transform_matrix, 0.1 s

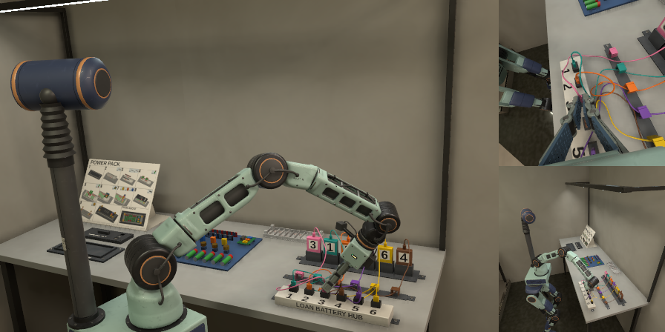R 501 -206 923, -13 56 -82, 97 23 0, 6. Base. Camera -632 -895 1644, 73 63 -26, 64 -77 -6
matrix: -0.184 0.974 -0.132 0.501 0.796 0.226 0.562 -0.206 0.577 -0.002 -0.817 0.923; gripper: 0.006
base: 0.000 0.000 0.000

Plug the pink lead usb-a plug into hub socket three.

matrix: -0.182 0.974 -0.132 0.501 0.799 0.225 0.557 -0.206 0.573 -0.005 -0.820 0.921; gripper: 0.000
